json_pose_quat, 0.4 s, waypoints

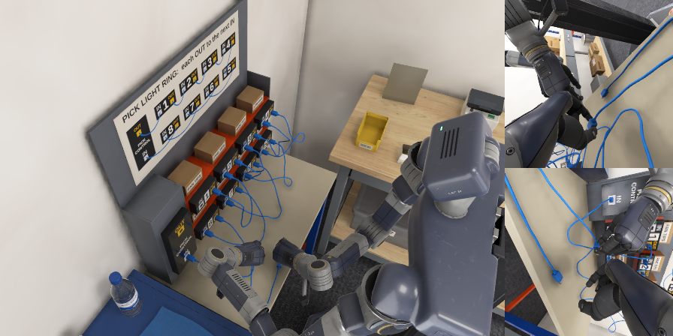R 381 -4 90, 14 -69 -71, 98 20 0, 15, tips 15 26 125, 15 68 125, 7 43 74, -10 40 66, -21 39 60. L 480 59 94, 29 -60 -75, 90 43 1, 4, tips 15 -34 123, 16 -60 124, 7 -45 62, -10 -43 55, -22 -42 50. Base. Camera 194 637 1280, 30 -58 -76, -89 -46 1
{"right": {"position": [0.381, -0.004, 0.090], "rotation": [0.297, 0.584, 0.716, -0.241], "gripper": 0.015, "thumb": [0.015, 0.026, 0.125], "index": [0.015, 0.068, 0.125], "middle": [0.007, 0.043, 0.074], "ring": [-0.010, 0.040, 0.066], "little": [-0.021, 0.039, 0.060]}, "left": {"position": [0.480, 0.059, 0.094], "rotation": [0.301, 0.501, 0.789, -0.187], "gripper": 0.004, "thumb": [0.015, -0.034, 0.123], "index": [0.016, -0.060, 0.124], "middle": [0.007, -0.045, 0.062], "ring": [-0.010, -0.043, 0.055], "little": [-0.022, -0.042, 0.050]}, "base": [0.000, 0.000, 0.000]}

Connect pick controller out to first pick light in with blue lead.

{"right": {"position": [0.389, 0.012, 0.055], "rotation": [0.285, 0.622, 0.683, -0.258], "thumb": [0.015, 0.025, 0.125], "middle": [0.007, 0.044, 0.073], "ring": [-0.010, 0.039, 0.066]}, "left": {"position": [0.503, 0.088, 0.128], "rotation": [0.322, 0.412, 0.838, -0.155], "gripper": 0.000, "thumb": [0.016, -0.047, 0.119], "index": [0.018, -0.048, 0.120], "ring": [-0.011, -0.043, 0.055]}}
